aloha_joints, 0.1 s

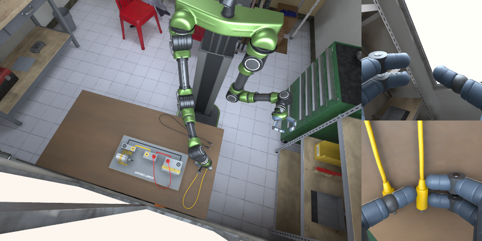R joints -25 41 57 33 -74 124, 654 116 860, 0 1 -100, -19 -98 -1, 9, tips 0 -14 129, 12 12 131, -12 13 131. L joints 78 -7 134 82 -98 11, 376 532 1122, 92 37 12, 38 -81 -44, 24, tips 0 21 130, 12 -20 131, -12 -20 131. Torso joints 589. Base. Camera 939 -6 2095, -42 -8 -91, -28 96 4
[1.360, -0.117, 2.331, 1.432, -1.714, 0.191, 0.19, 0.000, 0.021, 0.130, 0.012, -0.020, 0.131, -0.012, -0.020, 0.131, -0.440, 0.714, 1.002, 0.577, -1.297, 2.165, 0.07, 0.000, -0.014, 0.129, 0.012, 0.012, 0.131, -0.012, 0.013, 0.131, 0.589, 0.000, 0.000, 0.000]

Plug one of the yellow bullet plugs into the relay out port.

[1.359, -0.117, 2.332, 1.431, -1.713, 0.192, 0.19, 0.000, 0.021, 0.129, 0.012, -0.020, 0.131, -0.012, -0.020, 0.131, -0.440, 0.714, 0.997, 0.574, -1.296, 2.164, 0.00, 0.000, -0.015, 0.129, 0.012, 0.006, 0.130, -0.012, 0.012, 0.130, 0.588, 0.000, 0.000, 0.000]
